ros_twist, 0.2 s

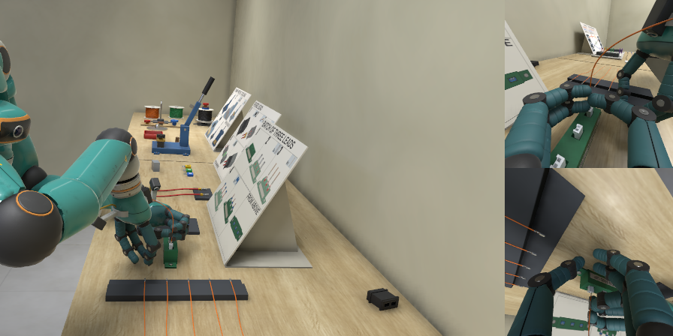R 420 -80 30, 24 18 -95, -62 78 -1, 11, tips 0 -15 145, 12 14 146, -12 13 146. L 479 -38 59, 38 -92 -7, -92 -39 -1, 0, tips 0 7 129, 12 -5 131, -12 -5 131. Base. Camera 421 -1020 435, 21 95 -22, 98 -19 9

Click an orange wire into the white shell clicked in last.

right_twist: {linear: {x: 0.000, y: 0.000, z: 0.000}, angular: {x: 0.00, y: 0.00, z: 0.00}}
right_gripper: {position: 0.011}
right_thumb: {thumb_x: 0.000, thumb_y: 0.000, thumb_z: 0.000}
right_index: {index_x: 0.000, index_y: 0.000, index_z: 0.000}
right_middle: {middle_x: 0.000, middle_y: 0.000, middle_z: 0.000}
left_twist: {linear: {x: -0.001, y: 0.004, z: 0.025}, angular: {x: 0.00, y: 0.00, z: 0.00}}
left_gripper: {position: 0.000}
left_thumb: {thumb_x: 0.000, thumb_y: 0.000, thumb_z: 0.000}
left_index: {index_x: 0.000, index_y: 0.000, index_z: 0.000}
left_middle: {middle_x: 0.000, middle_y: 0.000, middle_z: 0.000}
cmd_vel: {linear: {x: 0.000, y: 0.000}, angular: {z: 0.00}}
